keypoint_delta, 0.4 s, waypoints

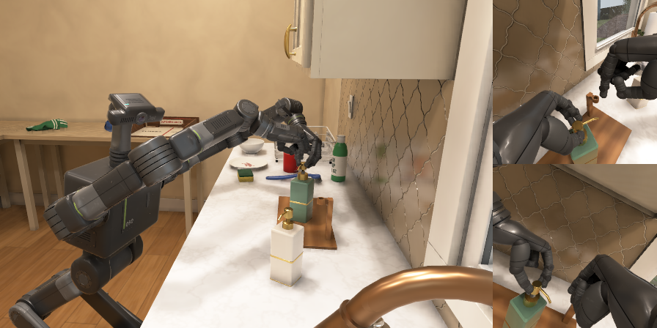R 165 297 1061, 40 89 20, 92 -38 -13, 0, tips 21 44 81, 17 47 124, 6 43 74, -10 41 66, -22 39 60. L 188 339 1134, -23 87 -44, -83 6 56, 14, tips 15 -32 124, 24 -61 126, 6 -61 125, -10 -43 56, -22 -42 51. Base. Camera 546, 0 29 96, 100 0 0

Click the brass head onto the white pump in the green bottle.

R493500497500499499500499499t500500500i500500500m500500500r500500500l500500500 L499501502514499488491499503t502482494i498511496m499510496r500500500l500500500 B500500500
